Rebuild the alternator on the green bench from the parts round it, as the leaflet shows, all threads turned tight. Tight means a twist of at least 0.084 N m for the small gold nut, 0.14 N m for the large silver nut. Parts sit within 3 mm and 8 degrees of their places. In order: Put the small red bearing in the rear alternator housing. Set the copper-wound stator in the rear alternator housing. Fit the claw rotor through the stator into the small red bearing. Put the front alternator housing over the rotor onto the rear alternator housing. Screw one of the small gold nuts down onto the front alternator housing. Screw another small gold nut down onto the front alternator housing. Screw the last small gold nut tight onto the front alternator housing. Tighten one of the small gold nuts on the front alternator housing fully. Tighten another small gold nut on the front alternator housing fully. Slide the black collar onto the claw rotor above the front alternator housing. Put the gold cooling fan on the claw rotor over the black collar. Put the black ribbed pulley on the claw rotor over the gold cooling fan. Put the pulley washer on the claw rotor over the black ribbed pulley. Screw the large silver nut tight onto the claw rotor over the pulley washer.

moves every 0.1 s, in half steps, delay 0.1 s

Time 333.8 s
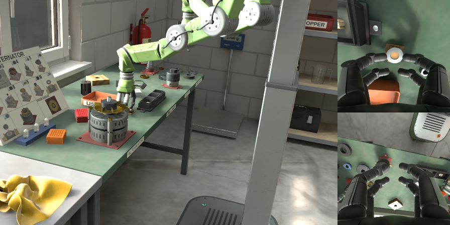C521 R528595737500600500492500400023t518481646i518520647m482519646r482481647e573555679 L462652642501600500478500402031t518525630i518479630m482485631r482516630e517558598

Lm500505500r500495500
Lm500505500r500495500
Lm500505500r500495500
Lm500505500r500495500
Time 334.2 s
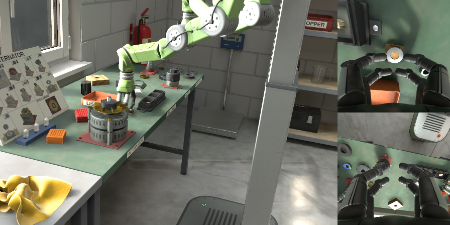C521 R528595737500600500492500400023t518481646i518520647m482519646r482481647e573555679 L462652642501600500478500402031t518526630i518479630m482491631r482510631e517558598

Lm500505500r500495500
Lt500493500i500503500m500502499r500498499
Lt500491498i500507498m500505496r500495496
Lt500491500i500504500m500502499r500497499
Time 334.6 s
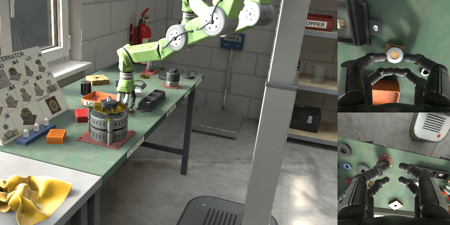C521 R528595737500600500492500400023t518481646i518520647m482519646r482481647e573555679 L462652642501600500478500402029t518523631i518479631m482494631r482507631e517558598

Lt500495499i500504499m500504499r500496499
R502498498 Lt500494497i500508496m500506497r500494497
Lt500493496i500511494m500508495r500492495
Li500511495
L502494498500500502500i500510496
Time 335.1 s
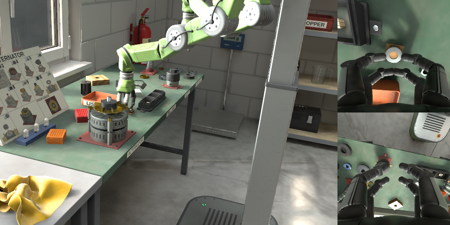C521 R528595737500600500492500400023t518481646i518520647m482519646r482481647e573555679 L462652642501600500478500402028t518522631i518477631m482494630r482506630e517558598

L501488496
L499472486
L495456475
L491446455498502500500
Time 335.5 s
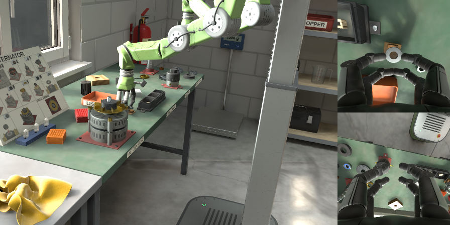C521 R528595737500600500492500400023t518481646i518520647m482519646r482481647e573555679 L461646639500600500478500402028t518522631i518477631m482494630r482506630e520558594

L485438438e517500464
L483436426500502500500
L481436418
L481434414500502500500
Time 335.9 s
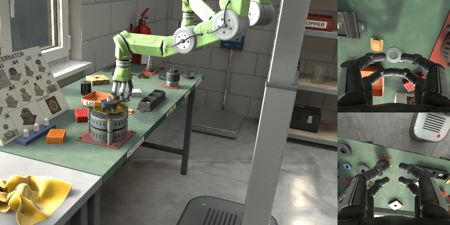C521 R528595737500600500492500400023t518481646i518520647m482519646r482481647e573555679 L457632624499600500476500403028t518522631i518477631m482494630r482506630e524558585

L479434415
L478438413498504498500
L478440411
L479444408
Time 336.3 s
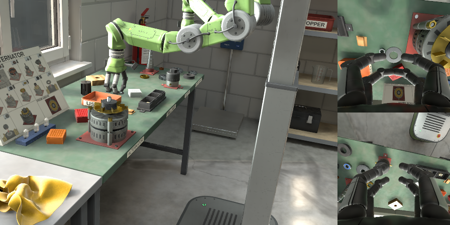C521 R528595737500600500492500400023t518481646i518520647m482519646r482481647e573555679 L452619605499600500474500403028t518522631i518477631m482494630r482506630e525555578

L479452408500502500500
L481464414500504500500
L483476426
L487486447
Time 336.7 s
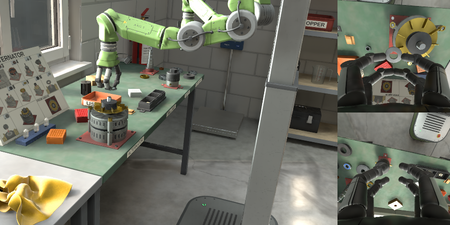C521 R528594737500600500492500400023t518481646i518520647m482519646r482481647e573555679 L448610587499600501473501404028t518522631i518477631m482494630r482506630e524552573

L493494467
L499498484
L501500494498500500500
hold
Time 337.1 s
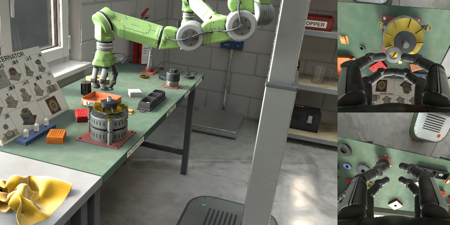C521 R528594737500600500492500400023t518481646i518520647m482519646r482481647e573555679 L447610582500600500472500404028t518522631i518477631m482494630r482506630e523552572

hold
hold
L502498500
L502498502
hold
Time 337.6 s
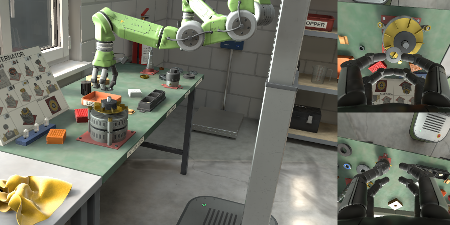C521 R528594737500600500492500400023t518481646i518520647m482519646r482481647e573555679 L447610582499600500472500404028t518522631i518477631m482494630r482506630e523552572

hold
L502498500
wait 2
L503500493
L504502487500500498500
L506502478
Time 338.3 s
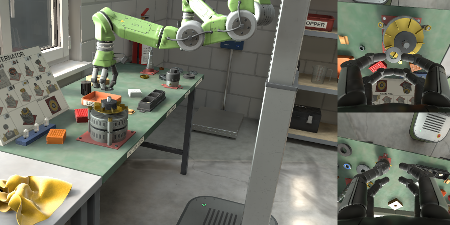C521 R528594737500600500492500400023t518481646i518520647m482519646r482481647e573555679 L447610582500600500473500404028t518522631i518477631m482494630r482506630e523552572

L507504472
L508508470
L509512474
L505514483
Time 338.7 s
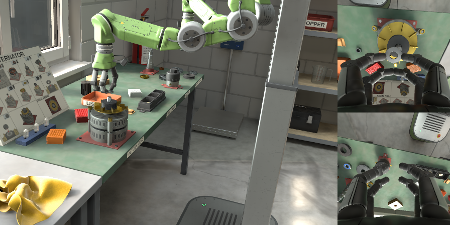C521 R528594737500600500492500400023t518481646i518520647m482519646r482481647e573555679 L448612576500600500472500404028t518522631i518477631m482494630r482506630e525553570

L502514491
L501516496
L502518498
L502514500
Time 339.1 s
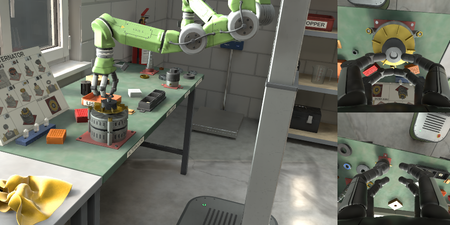C521 R528594737500600500492500400023t518481646i518520647m482519646r482481647e573555679 L448615574501600500472500404028t518521631i518477631m482494630r482506630e525555569

L502512500t500494498i500510495
L502510500
L502506500
hold
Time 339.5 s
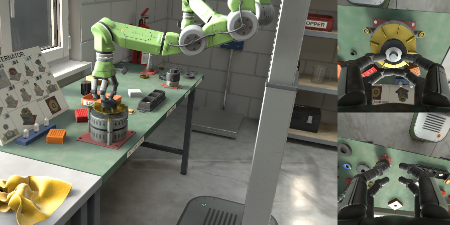C521 R528594737500600500492500400023t518481646i518520647m482519646r482481647e573555679 L448618574500600500472500404028t518521632i518478631m482494630r482506630e525556569

hold
Lt500495498i500507497m500506497r500494497
Lt500498499i500503499m500502499r500498499
Lt500501500i500499500m500499500r500501500
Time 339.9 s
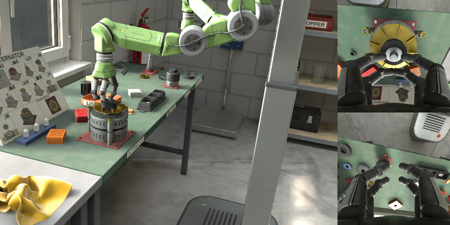C521 R528594737500600500492500400023t518481646i518520647m482519646r482481647e573555679 L448618574500600500472500404028t518522632i518478631m482494630r482506630e525556569

Lt500502500i500498500
Lt500503500i500497500m500498500r500502500
Lt500504500i500494500m500492500r500508500
Lt500507500i500490502m500482500r500518500
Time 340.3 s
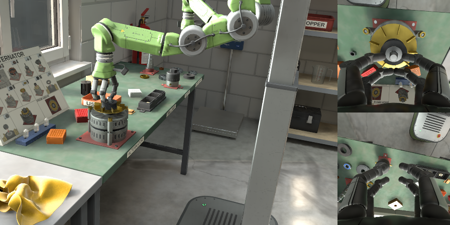C521 R528594737500600500492500400023t518481646i518520647m482519646r482481647e573555679 L448618574500600500472500404033t518524632i518475631m482491631r482509631e525556569

Lt500508500i500489505m500480500r500519500
Lt500504500i500493503
Lt500500499i500499499
Li500503496r500503500
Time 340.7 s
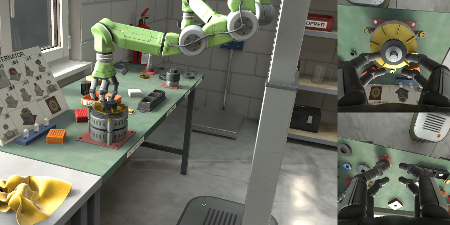C521 R528594737500600500492500400023t518481646i518520647m482519646r482481647e573555679 L448618574500600500472500404049t518530632i518466634m482473631r482527631e525556569

Lt500498499i500504497
Li500504498
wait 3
L502496500
L502488500
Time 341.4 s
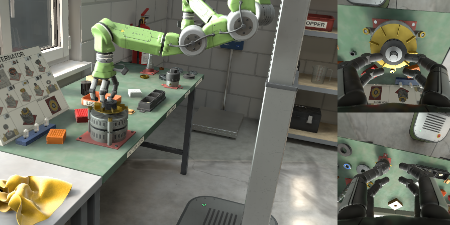C521 R528594737500600500492500400023t518481646i518520647m482519646r482481647e573555679 L448618574500600500472500404042t518528631i518471631m482472631r482528631e525556569

L502480500
L502472498
L502468498
L502472500
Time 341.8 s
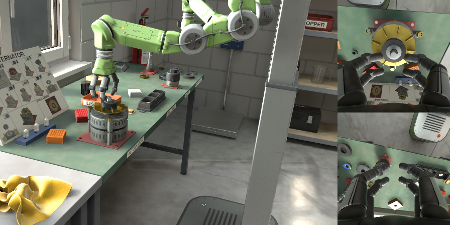C521 R528594737500600500492500400023t518481646i518520647m482519646r482481647e573555679 L448614574500600500472500404041t518528631i518471631m482472631r482528631e525554569

L502480500
L502488500
hold
hold
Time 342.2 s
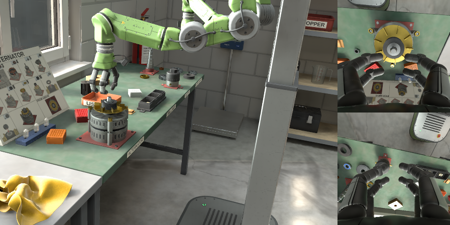C521 R528594737500600500492500400023t518481646i518520647m482519646r482481647e573555679 L448610574500600500472500404041t518528631i518471631m482472631r482528631e525553569

hold
Lt500505505i500495505m500495505r500506505
Lt500517513i500481514m500481514r500520514
Lt500534516i500465516m500465516r500535516
Lt500535511i500462510m500461510r500538510
Lt500526504i500474503
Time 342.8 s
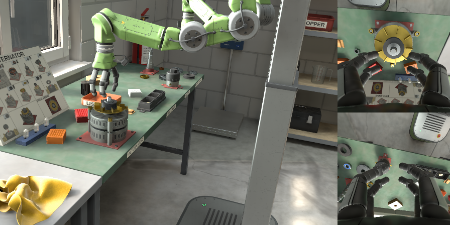C521 R528594737500600500492500400023t518481646i518520647m482519646r482481647e573555679 L448610574500600500472500404091t518553646i518445646m482446646r482554646e525553569

Lt500515499i500487499r500513499
Li500496500
Lt500503499m500499500
Lt500496500i500504500m500503500r500496500
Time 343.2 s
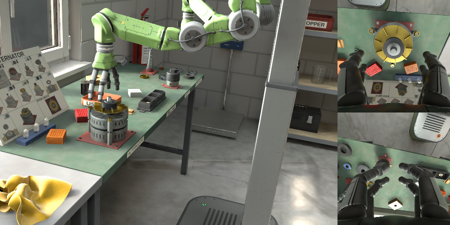C521 R528594737500600500492500400023t518481646i518520647m482519646r482481647e573555679 L448610574500600500472500404126t518574647i518426647m482426646r482574646e525553569

L500492502502498502500t500490500i500510500m500509500r500491500
L501486506502492502500t500488500i500512500m500512500r500488500
L504484518500478500500t500490500i500511500m500511500r500488500
L506484529500462500500t500493500i500511500m500511500r500488500e500492508
L506486542500446500500t500495500i500511500m500511500r500488500e500492512
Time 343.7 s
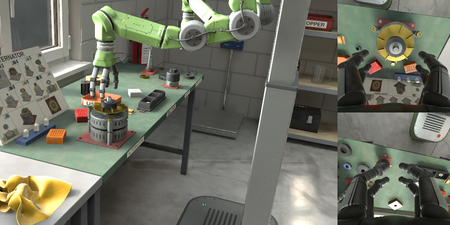C521 R528594737500600500492500400023t518481646i518520647m482519646r482481647e573555679 L448607577500600500484500401105t518560647i518439647m482439647r482560647e525551570

L506492550500434500500t500495500i500511500m500511500r500488500
L505496554500428500500t500494500i500511500m500511500r500488500
L507500556502426500500t500493500i500512500m500511500r500488500
L507508556502426500500t500492500i500512500m500512500r500488500
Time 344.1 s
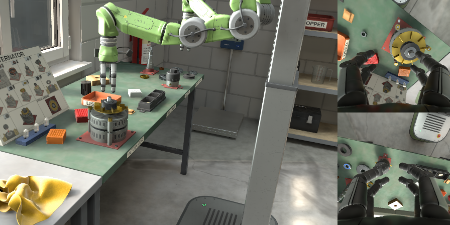C521 R528595737500600500492500400023t518481646i518520647m482519646r482481647e573555679 L450606589500600500534500406085t518554647i518452647m482452647r482546647e525548574

L507518556500428500500t500492500i500512500m500512500r500488500
L507534556500428502500t500491500i500512500m500512500r500488500
L507552554502428502500t500491500i500512500m500512500r500489500
L506568552502430500500t500491500i500505500m500505500r500495500
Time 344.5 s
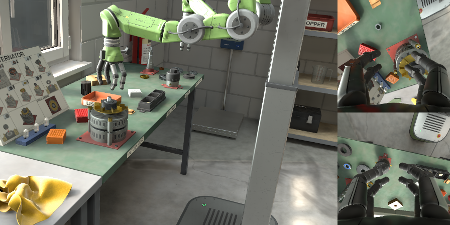C521 R528594737500600500492500400023t518481646i518520647m482519646r482481647e573555679 L451612601500600499579500438061t518543647i518466647m482466647r482532647e524548578

L506578552500432500500t500489500i500506500m500506500r500496500
L506584550500434502500t500488500
L506584548500436502500t500496499i500507499m500507499r500493499
L506578540502446502500t500487496i500522493m500522493r500479493
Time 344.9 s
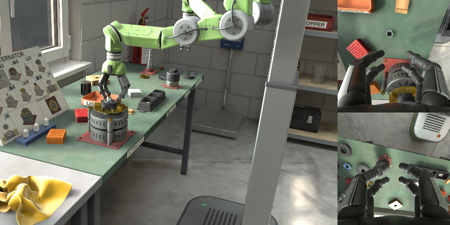C521 R528595737500600500492500400023t518481646i518520647m482519646r482481647e573555679 L452630613500600499599500485041t518530647i518473647m482473647r482527647e520551584

L504568530502458502500t500498500i500502500m500502500r500499500
L504548520500472502500t500488498i500511497m500512497r500489497
L504528509500486502500t500502502i500489503m500489503r500511503
L502514502502494502500
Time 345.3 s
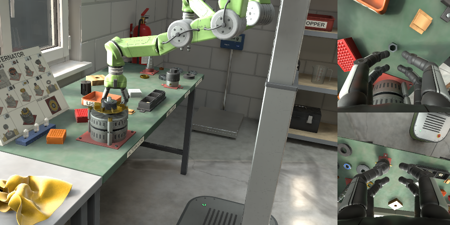C521 R528595737500600500492500400023t518481646i518520647m482519646r482481647e573555679 L453643619500600499599500513022t518522645i518484644m482484645r482516644e517553587

Li500490502
L502498498
hold
hold
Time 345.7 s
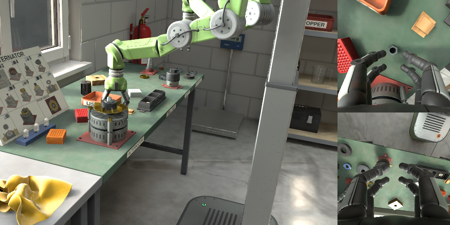C521 R528594737500600500492500400023t518481646i518520647m482519646r482481647e573555679 L453644619500600500599500515035t518526647i518475646m482475646r482525646e517554587

L502504498
L500510498500498500500
L499516496
L501520496502496500500
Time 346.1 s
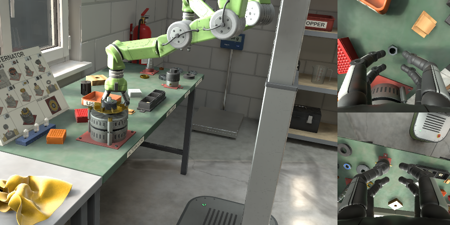C521 R528595737500600500492500400023t518481646i518520647m482519646r482481647e573555679 L452645619500600500599500516035t518526647i518474646m482474647r482526646e516554587

L501522496
L500520498500498500500
L502514498
L502506500
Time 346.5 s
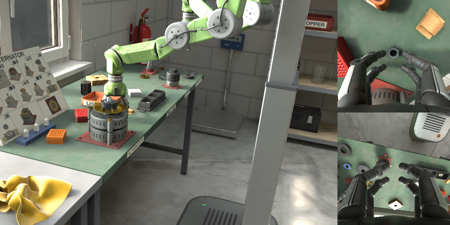C521 R528594737500600500492500400023t518481646i518520647m482519646r482481647e573555679 L452650619500600500598500518035t518526647i518474646m482474647r482526646e515555588

hold
hold
Lt500497500i500502500m500503500r500498500
Lt500494500i500505500m500505500r500496500
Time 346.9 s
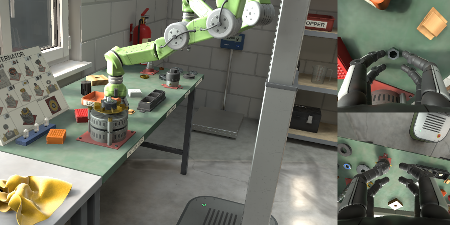C521 R528595737500600500492500400023t518481646i518520647m482519646r482481647e573555679 L452651619500600500598500518035t518525647i518475646m482475647r482525646e515555588

hold
Lt500494500i500504500m500505500r500496500
Lt500494500i500504500m500505500r500496500
Lt500494500i500504500m500505500r500496500
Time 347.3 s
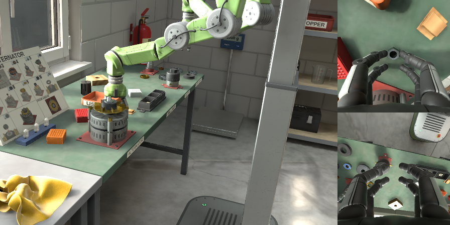C521 R528595737500600500492500400023t518481646i518520647m482519646r482481647e573555679 L452651619500600500598500518023t518518647i518479646m482480647r482521646e515555588

Lt500499499i500501500m500505500r500496500
Lt500500499i500499500m500505500r500496500
Lm500505500r500496500
Lm500505500r500496500
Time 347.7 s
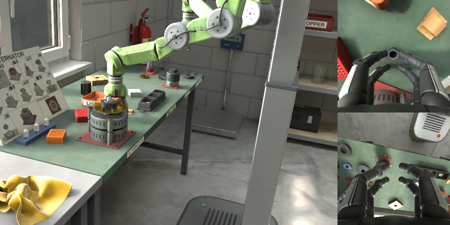C521 R528595737500600500492500400023t518481646i518520647m482519646r482481647e573555679 L452651619500600500598500518023t518518647i518479647m482486647r482516646e515555588

Lm500505500r500496500
Lm500505500r500496500
Li500501500m500505500r500496500
Lm500505500r500496500
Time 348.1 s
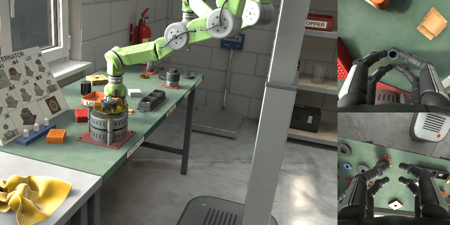C521 R528595737500600500492500400023t518481646i518520647m482519646r482481647e573555679 L452651619500600500598500518023t518518646i518479647m482492647r482512646e515555588

Lm500504500r500496500
Lr500496500
Lr500496500
Lr500495500
Lt500494498i500510497m500510495r500491496
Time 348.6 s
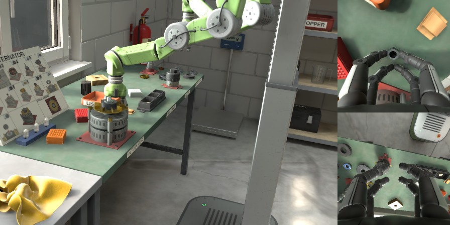C521 R528595737500600500492500400023t518481646i518520647m482519646r482481647e573555679 L452651619500600500598500518023t518518646i518479647m482494647r482508647e515555588

Lt500487495i500520493m500519490r500483491
L502498498t500482492i500527488m500527484r500476485
L502494498i500525489
L501486496500498502500t500482492i500525489r500476486
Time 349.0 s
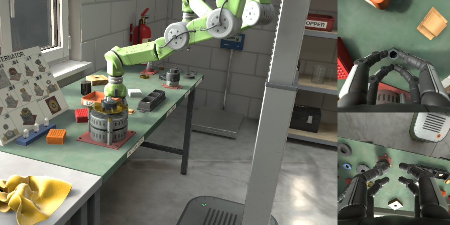C521 R528595737500600500492500400023t518481646i518520647m482519646r482481647e573555679 L452651619500600500598500518018t518516646i518482646m482496646r482506646e515555587

L502470491500492502500
L503452485500484500500
L507434474500472500500
L509420464500462500500e530484476
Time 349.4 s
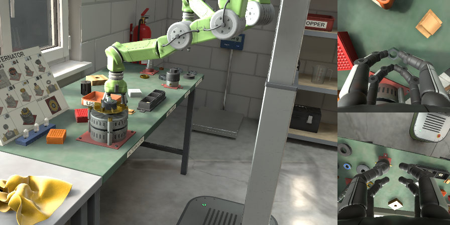C521 R528595737500600500492500400023t518481646i518520647m482519646r482481647e573555679 L453643617499600500596501527018t518516646i518482646m482496646r482506646e520553584

L509410455500454498500
L509408451500448498500
L510412447500444500500
L511418445500442498500e524476477
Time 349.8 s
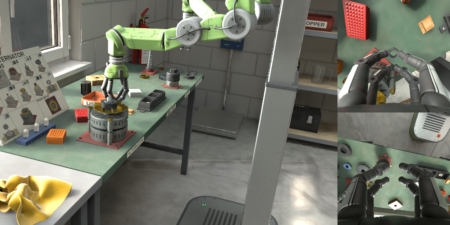C521 R528594737500600500492500400023t518481646i518520647m482519646r482481647e573555679 L455624607499600500581501559018t518516646i518482646m482496646r482506646e527547578

L512430440500436498500e522492477
L512444436500430498500e520502480
L513458432500426498500e518512480
L514470430500426498500
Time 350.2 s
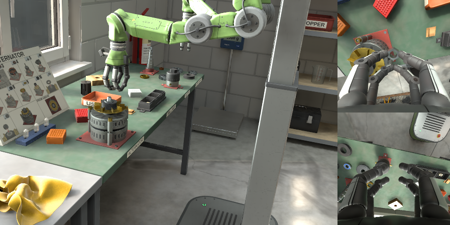C521 R528595737500600500492500400023t518481646i518520647m482519646r482481647e573555679 L457609594499600500542500591018t518516646i518482646m482496646r482506646e533547573

L514482436498432498500
L510488447498442498500
L509496462500460500500
L505498476500476500500
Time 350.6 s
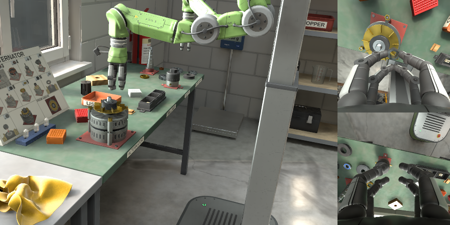C521 R528594737500600500492500400023t518481646i518520647m482519646r482481647e573555679 L459606581500600500496500600018t518516646i518482646m482496646r482506646e536545570

L504498489498488500500
hold
L502500500
hold
